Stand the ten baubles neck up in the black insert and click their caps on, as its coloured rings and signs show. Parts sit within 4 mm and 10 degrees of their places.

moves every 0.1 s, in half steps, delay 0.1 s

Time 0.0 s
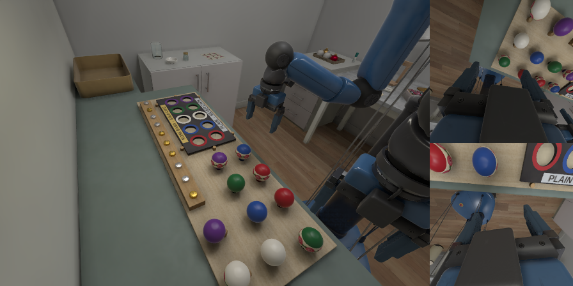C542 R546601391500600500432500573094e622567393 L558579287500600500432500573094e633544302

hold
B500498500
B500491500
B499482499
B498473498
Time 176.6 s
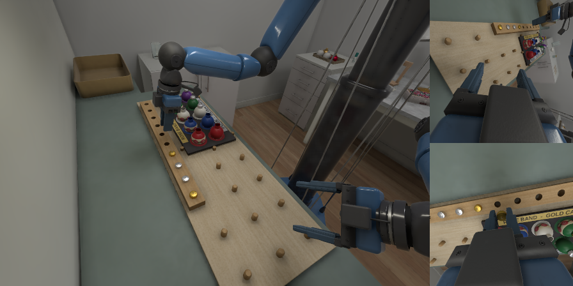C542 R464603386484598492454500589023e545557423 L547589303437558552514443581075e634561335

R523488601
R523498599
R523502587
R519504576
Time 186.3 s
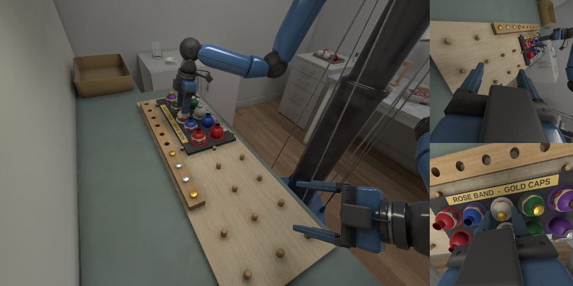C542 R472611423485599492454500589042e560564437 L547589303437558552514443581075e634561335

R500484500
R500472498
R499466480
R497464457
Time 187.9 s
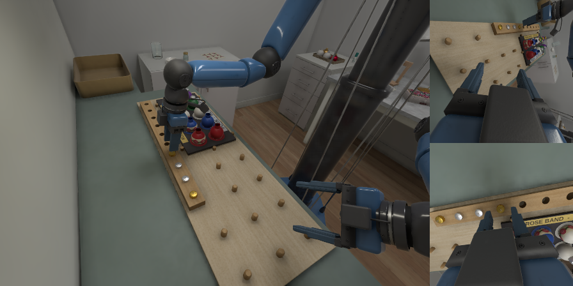C542 R470611367485599493454499589042e545556416 L547589303437558552514443581075e634561335

hold
R502502502
hold
R500500500
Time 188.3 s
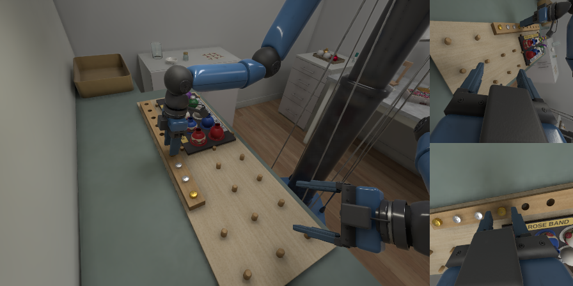C542 R470614367485599492454500589042e545556416 L547589303437558552514443581075e634561335

R498502500
R498514500
R498528500
R500528500
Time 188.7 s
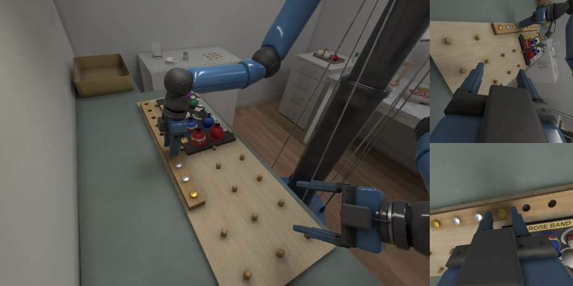C542 R469616367485599492454500589042e545556416 L547589303437558552514443581075e634561335

R500520500
R502512500
hold
hold
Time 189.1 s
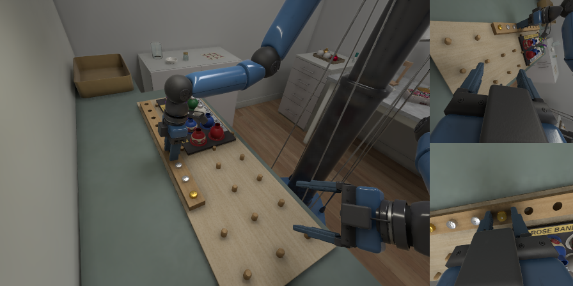C542 R469620367484598492454500589042e545555416 L547589303437558552514443581075e634561335

R502504502500500500460
R502504502500500500460
R502504502500500500460
R502504502500500498460
hold
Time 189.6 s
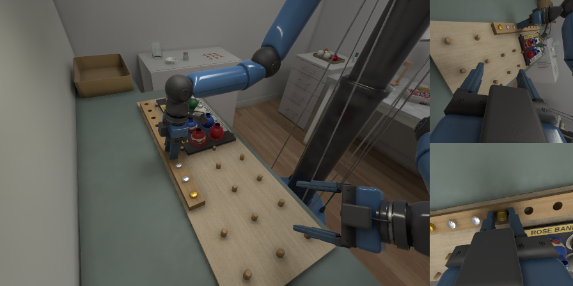C542 R469620367484598492454500589025e545556416 L547589303437558552514443581075e634561335

hold
hold
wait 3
R500490502
R500474502
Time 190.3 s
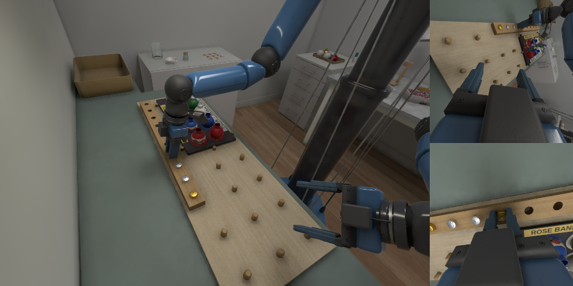C542 R469620367485599492454500589023e545555416 L547589303437558552514443581075e634561335

R500456502
R503444507
R507436519
R514434537
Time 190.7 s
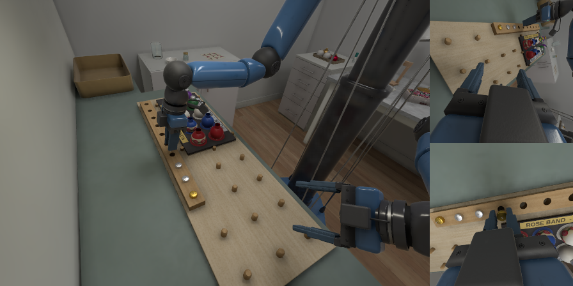C542 R469609368485599492454500589023e545556416 L547589303437558552514443581075e634561335

R522448563
R526466584
R529484592
R529496592
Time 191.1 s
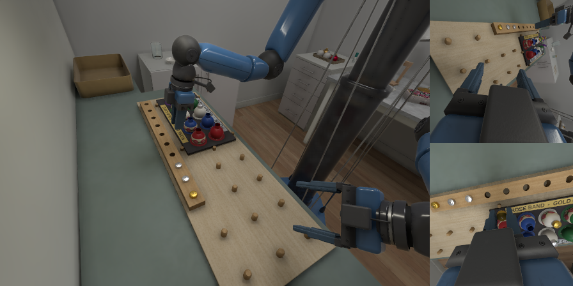C542 R474599383485598492454500589023e551560423 L547589303437558552514443581075e634561335

R526502582
R524504571
R519506556
R515508543
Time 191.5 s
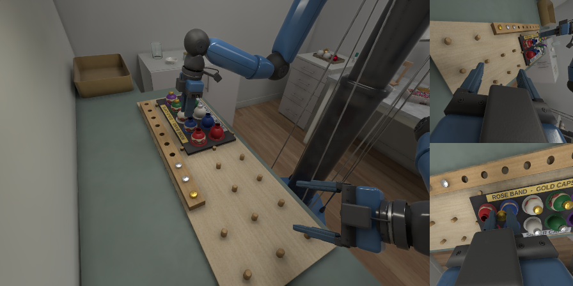C542 R480599401485599492454500589023e560564432 L547589303437558552514443581075e634561335

R509510528
R504510515
R501506504
hold
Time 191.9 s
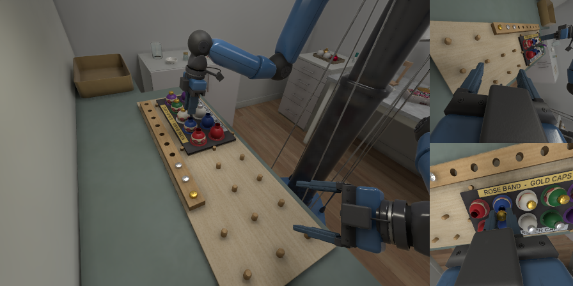C542 R482601406485599492454500589023e564565434 L547589303437558552514443581075e634561335

R500500500
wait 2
R500504500
R498510498
R500512498
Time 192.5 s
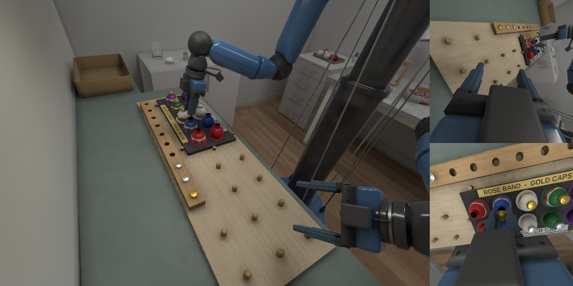C542 R482602406485599492454500589023e564565434 L547589303437558552514443581075e634561335

R500510500
R500512500
R500516500
R502518500
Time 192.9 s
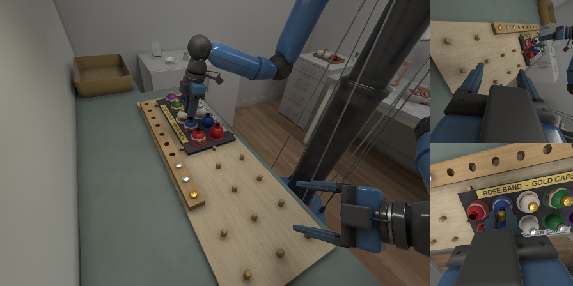C542 R481605406485599492454500589023e564565434 L547589303437558552514443581075e634561335

R502518500
R500516500
R500512500
hold
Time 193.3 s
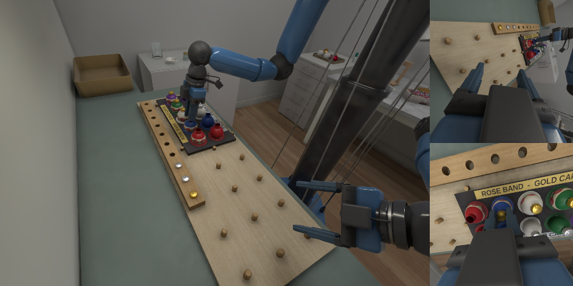C542 R481609406485599492454500589023e565565435 L547589303437558552514443581075e634561335

hold
hold
hold
R500502502
R500506500500500500510
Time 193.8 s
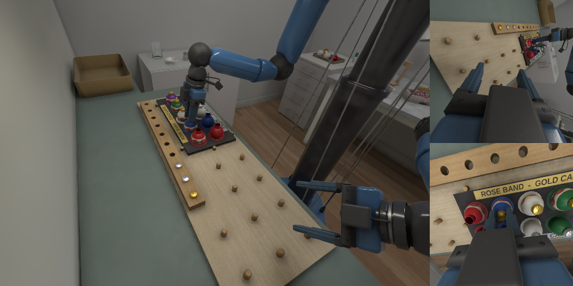C542 R481610406485599492454500589023e565565435 L547589303437558552514443581075e634561335

R500504500500500500508
hold
hold
R498498500
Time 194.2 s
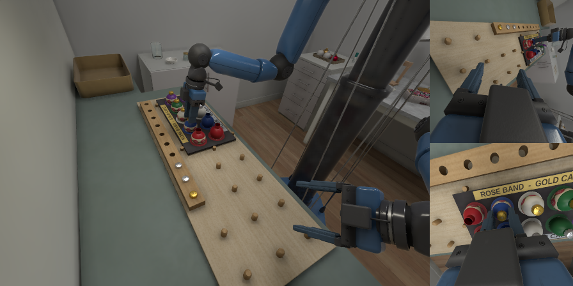C542 R481610406485599492454500589031e565565435 L547589303437558552514443581075e634561335

R491488494
R485480491
R489486494
hold
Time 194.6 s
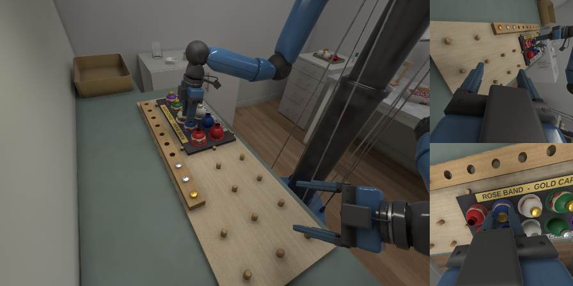C542 R479608405485599492454500589031e563565434 L547589303437558552514443581075e634561335

hold
R502500500500500502483
hold
hold
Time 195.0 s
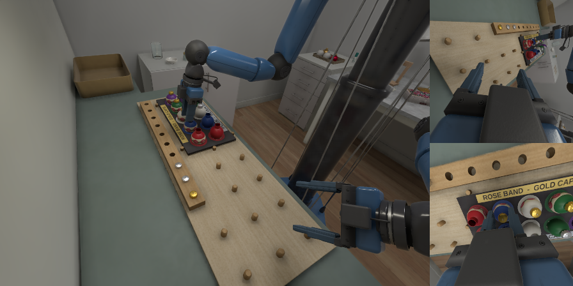C542 R479608404484598492454500589031e563565434 L547589303437558552514443581075e634561335

hold
hold
hold
hold
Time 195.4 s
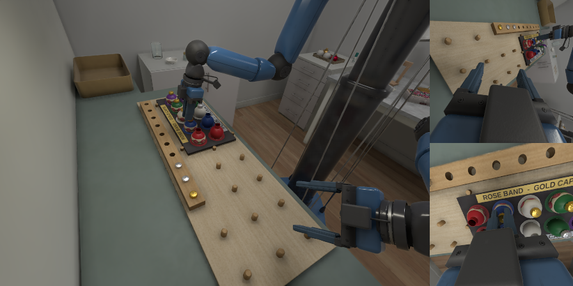C542 R479608404484598492454500589014e563565434 L547589303437558552514443581075e634561335

R500504500
R500512500
R500518502
R502524502
R502528500
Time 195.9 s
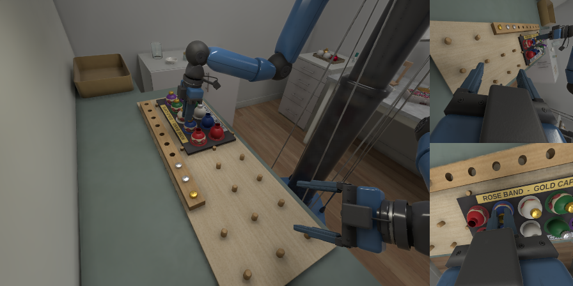C542 R479608404483598492454500589014e563565434 L547588303437558552514443581075e634561335

R502528500
R502528502
R502526502
R502518502
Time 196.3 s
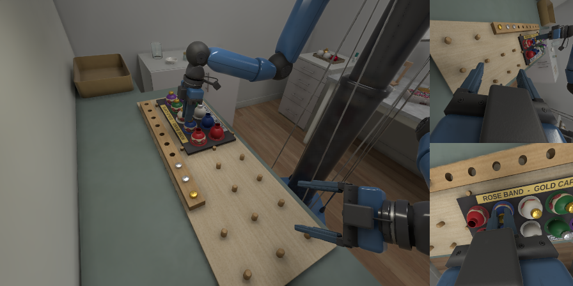C542 R479608404483598492454499589014e563565434 L548588303437558552514443581075e634561335

R502508502
R502502502
R502496502500500498517
hold
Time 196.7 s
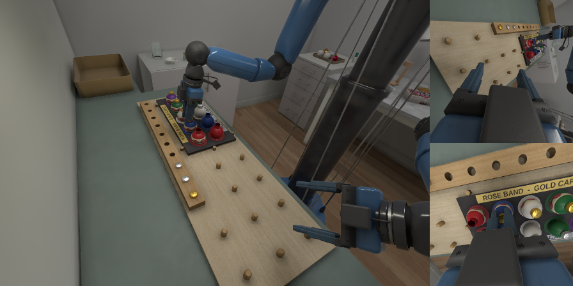C542 R479608404485598492454500589014e563565434 L547589303437558552514443581075e634561335

hold
hold
hold
hold
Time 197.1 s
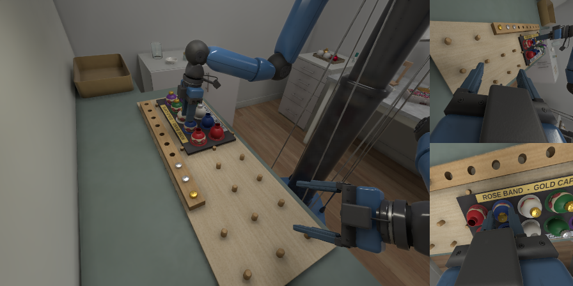C542 R479608405485599492454500589031e563565434 L547589303437558552514443581075e634561335

hold
R508510503
R517518509
R513512508
R506504503
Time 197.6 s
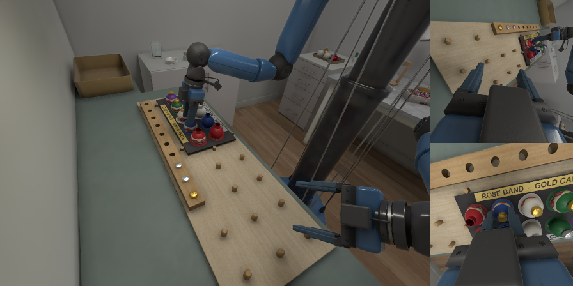C542 R481610405485599492454500589031e565565435 L547589303437558552514443581075e634561335

hold
R500502500500500500469
hold
hold
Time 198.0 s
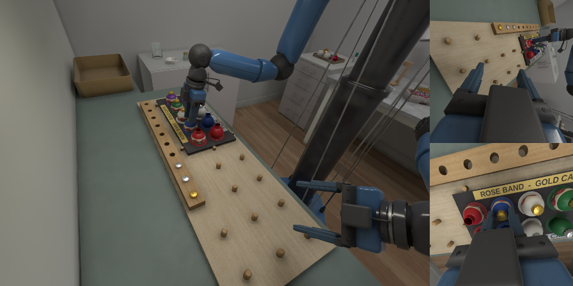C542 R482611406485599492454500589031e566565435 L547589303437558552514443581075e634561335

R500498500
hold
hold
hold
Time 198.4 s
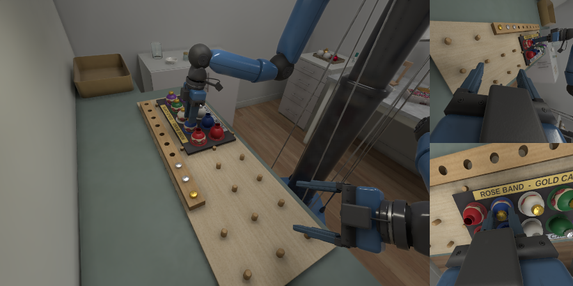C542 R481610406485599492454500589024e566565435 L547589303437558552514443581075e634561335

hold
hold
R500496500
R500492500
R500486500
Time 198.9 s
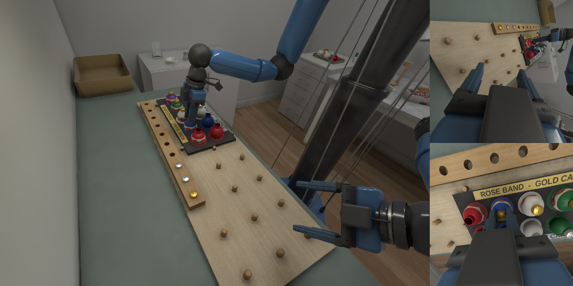C542 R481610406485598492454500589023e566565435 L547589303437558552514443581075e634561335

R502486500
R502492500
hold
R500498500
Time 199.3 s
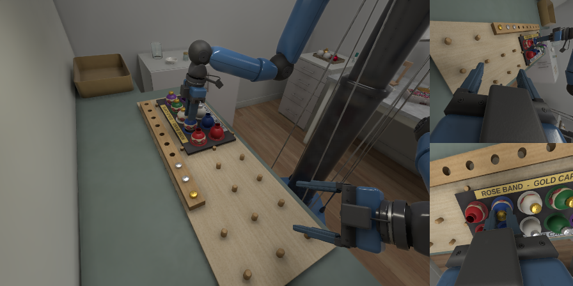C542 R482608406485599492454500589023e565565435 L547589303437558552514443581075e634561335

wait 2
R500500500
R500506500
R500514500
R502516500
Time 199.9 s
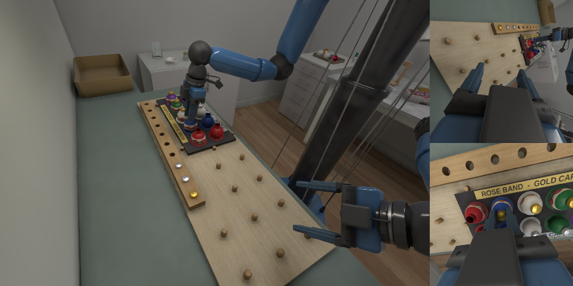C542 R481609406485599492454500589023e565565435 L547589303437558552514443581075e634561335

R502510500
R500502500500500500519
R500500500
hold
hold
